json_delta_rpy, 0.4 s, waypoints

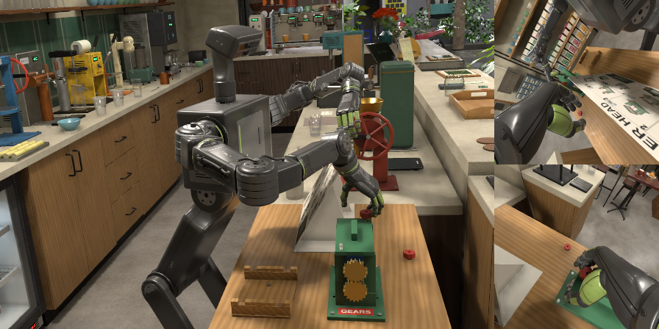R 424 1 202, -33 21 -92, 89 39 -23, 56, tips 15 12 124, 21 82 126, 5 84 126, -10 94 122, -27 87 108. L 303 315 320, 22 -6 -97, 3 100 -5, 25, tips 15 -27 124, 21 -67 126, 3 -67 125, -13 -67 121, -27 -69 109. Base. Camera 859 -1386 767, -47 84 -28, 88 47 -7

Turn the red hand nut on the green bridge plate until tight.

{"right": {"position": {"x": 31.7, "y": -49.6, "z": -1.5}, "rotation": {"roll": -0.7, "pitch": 0.4, "yaw": -0.9}, "grip": 0.55, "thumb": {"thumb_x": 0.0, "thumb_y": -0.8, "thumb_z": 0.3}, "index": {"index_x": -0.2, "index_y": -2.5, "index_z": -0.6}, "middle": {"middle_x": -1.5, "middle_y": -6.1, "middle_z": -1.9}, "ring": {"ring_x": -3.5, "ring_y": -13.6, "ring_z": 0.2}, "little": {"little_x": -0.6, "little_y": -4.0, "little_z": 0.8}}, "left": {"position": {"x": -2.3, "y": -5.4, "z": 2.2}, "rotation": {"roll": 0.3, "pitch": -0.2, "yaw": 0.0}, "thumb": {"thumb_x": 0.0, "thumb_y": 0.3, "thumb_z": 0.0}, "index": {"index_x": 0.1, "index_y": -0.2, "index_z": 0.1}, "middle": {"middle_x": 0.0, "middle_y": -0.1, "middle_z": 0.0}, "ring": {"ring_x": 0.0, "ring_y": -0.7, "ring_z": 0.3}, "little": {"little_x": -0.3, "little_y": 0.4, "little_z": 0.0}}, "base": {"forward": -0.1, "left": -0.4, "turn_left": -0.2}}
